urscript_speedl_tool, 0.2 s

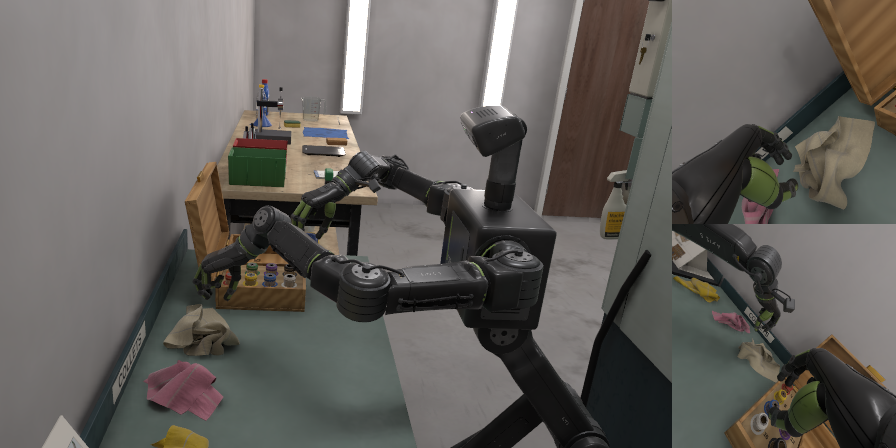R -29 566 1448, -23 97 -12, -86 -26 -45, 38, tips 15 21 124, 23 73 125, 6 74 125, -10 40 66, -21 39 60. L -226 647 1239, -8 100 0, 100 8 -5, 27, tips 15 -26 124, 24 -68 125, 6 -69 125, -10 -40 65, -21 -39 59. Base. Camera 792, 2 35 94, 100 -7 0

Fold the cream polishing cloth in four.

speedl(in_tool([0.000, 0.000, 0.000, 0.00, 0.00, 0.00]), a=5) # right
rq_move(154) # right
set_thumb([0.000, 0.000, 0.000]) # right
set_index([0.000, 0.000, 0.000]) # right
set_middle([0.000, 0.000, 0.000]) # right
set_ring([0.000, 0.000, 0.000]) # right
set_little([0.000, 0.000, 0.000]) # right
speedl(in_tool([0.056, 0.079, 0.143, -0.28, 0.00, 0.11]), a=5) # left
rq_move(175) # left
set_thumb([0.002, 0.025, 0.003]) # left
set_index([0.000, -0.011, 0.005]) # left
set_middle([0.000, -0.010, 0.004]) # left
set_ring([-0.001, 0.000, 0.017]) # left
set_little([-0.001, -0.003, 0.012]) # left
set_base([0.000, 0.000, 0.00])
